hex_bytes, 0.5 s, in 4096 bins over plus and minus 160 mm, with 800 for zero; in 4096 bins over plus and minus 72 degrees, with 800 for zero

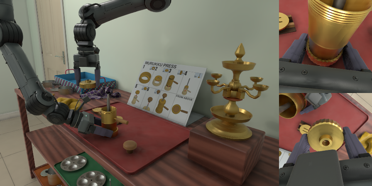R -218 190 799, 0 100 1, -100 0 7, 73. L -127 373 733, 88 42 23, 25 0 -97, 73. Base. Camera 401, 0 28 96, 100 -1 0

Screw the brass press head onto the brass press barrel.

ABE3CB7D27F980544855E80080080080080080053D800800800
